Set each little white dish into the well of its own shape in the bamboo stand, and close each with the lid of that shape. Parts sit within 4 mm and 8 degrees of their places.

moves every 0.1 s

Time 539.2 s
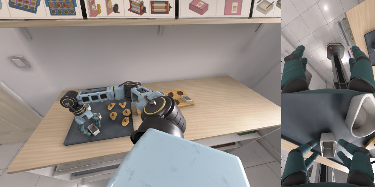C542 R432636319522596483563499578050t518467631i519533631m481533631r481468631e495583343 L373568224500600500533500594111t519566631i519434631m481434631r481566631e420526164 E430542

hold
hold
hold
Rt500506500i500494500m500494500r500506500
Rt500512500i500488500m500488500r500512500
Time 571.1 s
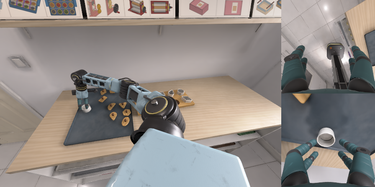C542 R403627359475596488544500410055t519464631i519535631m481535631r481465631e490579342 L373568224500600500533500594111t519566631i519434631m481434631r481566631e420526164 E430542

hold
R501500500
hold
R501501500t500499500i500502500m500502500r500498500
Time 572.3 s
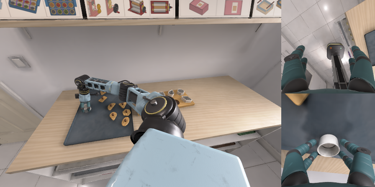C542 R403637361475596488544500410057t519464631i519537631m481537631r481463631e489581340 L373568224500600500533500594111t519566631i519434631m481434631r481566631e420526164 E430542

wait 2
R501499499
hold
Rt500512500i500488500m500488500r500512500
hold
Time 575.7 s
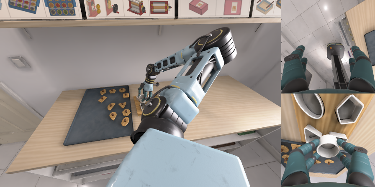C542 R512622372474596489542501409040t519472631i519528631m481528631r481471631e564525329 L373568224500600500533500594111t519566631i519434631m481434631r481566631e420527164 E430542

R574500505e523502475
R574500506e521505477
R575500506e519508480
R575499506500501499500e516509483
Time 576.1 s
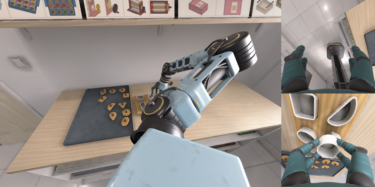C542 R537622374474596489542501409040t519472631i519528631m481528631r481471631e571527320 L373568224500600500533500594111t519566631i519434631m481434631r481566631e419527164 E430542

R574499505e514510486
R574499505e512512490
R571500505e510514494
R567501505e509516497
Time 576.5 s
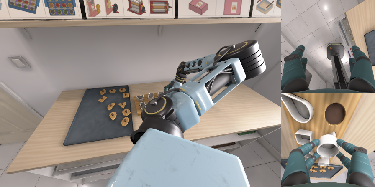C542 R561622377474596489541501409040t519472631i519528631m481528631r481471631e576531316 L373568224500600500533500594111t519566631i519434631m481434631r481566631e419527165 E430542

R556502504
R542503503
R526502501
R513501500
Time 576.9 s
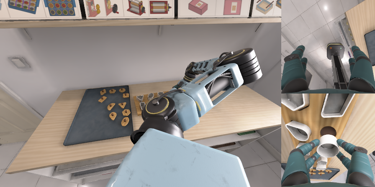C542 R574623378474596489541500409040t519472631i519528631m481528631r481471631e577536316 L373568224500600500533500594111t519566631i519434631m481434631r481566631e419527164 E430542

hold
hold
hold
R501505499501500499500
R501510500501500498500
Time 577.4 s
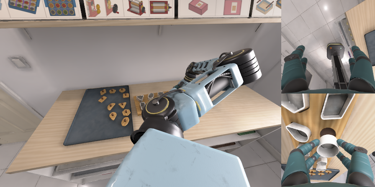C542 R575623378475596489541501409040t519472631i519528631m481528631r481471631e578536316 L373568224500600500533500594111t519566631i519434631m481434631r481566631e419527165 E430542

R500517499
R500521500
R500519499
R501515499
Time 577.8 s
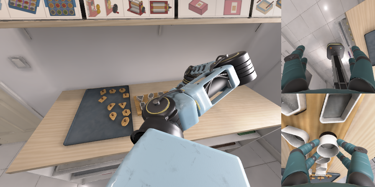C542 R575630378476597490541500409040t519472631i519528631m481528631r481471631e578539318 L373568224500600500533500594111t519566631i519434631m481434631r481566631e419527165 E430542

R501511499
R501509499
R500509499
R500508499
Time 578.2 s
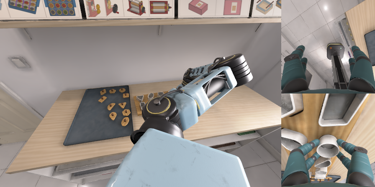C542 R575634378476597490541500409040t519472631i519528631m481528631r481471631e577541319 L373568224500600500533500594111t519566631i519434631m481434631r481566631e419527165 E430542

hold
hold
R501500498
hold
Rt499511497i501482495m501482495r501518495
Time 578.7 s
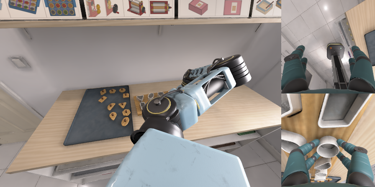C542 R575635378476597490541500409040t519472631i519528631m481528631r481471631e577541320 L373568224500600500533500594111t519566631i519434631m481434631r481566631e419527165 E430542

Ri501482495m501482495r501518495
Rt500506499i501491498m501491498r501509498
Rt501500500i500501500m500499500r500499500
Rt500498500i500502500m500502500r500498500
Rt500496500i500504500m500504500r500496500
Rt500494500i500506500m500507500r500494500
Rt499493500i500506500m500507500r500494500
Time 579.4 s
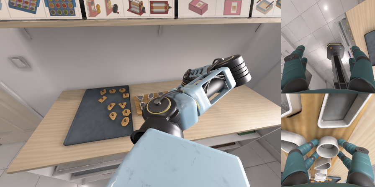C542 R575635378476597490541500409049t519467631i519532631m481532631r481467631e577541320 L373568224500600500533500594111t519566631i519434631m481434631r481566631e419527165 E430542

Rt499496500m500504500r500496500
Ri500502500r500499500
R500494499
R500486499
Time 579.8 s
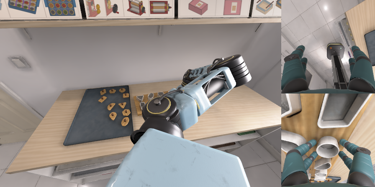C542 R575635378476597490541500409056t518463631i519536631m481536631r481464631e577541320 L373568224500600500533500594111t519566631i519434631m481434631r481566631e419527165 E430542

R498478498
R493472497500500499500
R480473493501500498500
R462479488501500498500
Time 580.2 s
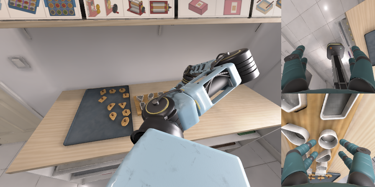C542 R572627377478597490541500409056t518463631i519536631m481536631r481464631e577535317 L373568224500600500533500594111t519566631i519434631m481434631r481566631e419527164 E430542

R446487483502499497500e493472490
R436493480502499497500e490474495
R432497478502499497500e486475500
R432498476501499497500e482475505
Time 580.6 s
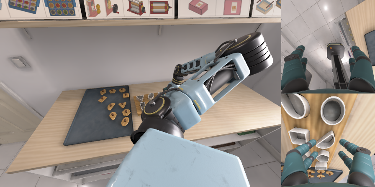C542 R553624372482598493542501409056t518463631i519536631m481536631r481464631e574525315 L373568224500600500533500594111t519566631i519434631m481434631r481566631e419527165 E430542

R432499474501499497500e479476508
R432499472502499497500e476478512
R433500471502499497500e473479515
R433500469502499497500e470481518
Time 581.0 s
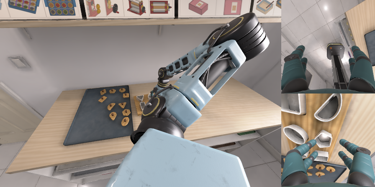C542 R530623363487599495543501410056t518463631i519536631m481536631r481464631e565516318 L373568224500600500533500594111t519566631i519434631m481434631r481566631e419527165 E430542

R434500468501499497500e466484521
R434500467502499497500e462486522
R435500466502499497500e459489523
R436500463502499497500e459494524
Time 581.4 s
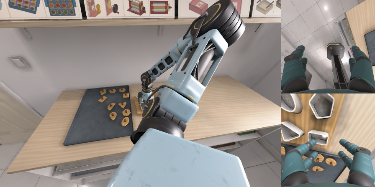C542 R508624353493600497544500410056t518463631i519536631m481536631r481464631e553511325 L373568224500600500533500594111t519566631i519434631m481434631r481566631e420527164 E430542

R437501462501499497500e466505528
R437501461501500497500e467514531
R440505463502500497500e465522535
R446511466502500498500e462528536
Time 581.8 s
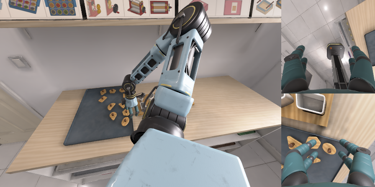C542 R487624340499600499545500410056t518463631i519536631m481536631r481464631e540513335 L373568224500600500533500594111t519566631i519434631m481434631r481566631e420527164 E430542

R457515472501500499500e466530532
R471517481
R484513489
hold
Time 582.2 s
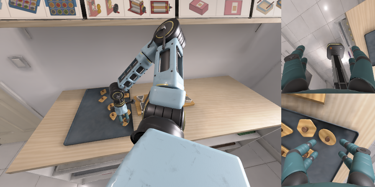C542 R476630333501600500545500411056t518463631i519536631m481536631r481464631e531522344 L373568224500600500533500594111t519566631i519434631m481434631r481566631e420526164 E430542

R498502498
hold
hold
hold
hold
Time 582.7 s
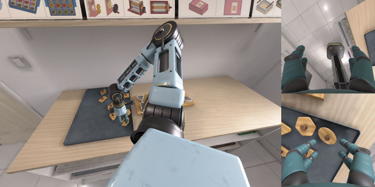C542 R475630333500600500545500410056t518463631i519536631m481536631r481464631e530523345 L373568224500600500533500594111t519566631i519434631m481434631r481566631e420527164 E430542

hold
R501500500501500500500
hold
hold
hold
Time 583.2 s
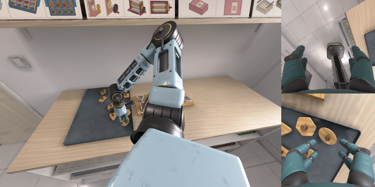C542 R475631333500600501545501410056t518463631i519536631m481536631r481464631e530523345 L373568224500600500533500594111t519566631i519434631m481434631r481566631e420527164 E430542

R501504500500499500500t500506500i500494500m500494500r500506500
R501509500t500512500i500488500m500488500r500512500
R500514500t500512500i500488500m500488500r500512500
R500517500
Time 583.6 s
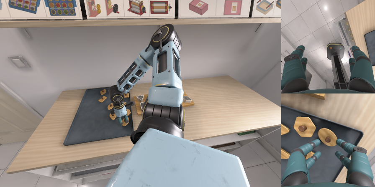C542 R475634333500600500545500411035t518475631i519526631m481526631r481474631e529525346 L373568224500600500533500594111t519566631i519434631m481434631r481566631e420527164 E430542

R501515500i500494499m500494499r500506499
R501511500t500503500i500496500m500495500r500504500
R501506499t500503500i500495499m500494499r500505499
Rt500508498i500488497m500487496r500512497
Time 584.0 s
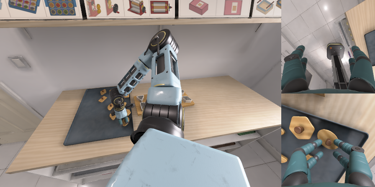C542 R475638333500600500545500411026t518478631i519520630m481520631r481479630e527529348 L373568224500600500533500594111t519566631i519434631m481434631r481566631e420527164 E430542

Rt500501500i500497500m500497499r500503500
Rt500506499i500492498m500492498r500508498
Rt500498501i500505502m500506502r500495502
Rt500498501
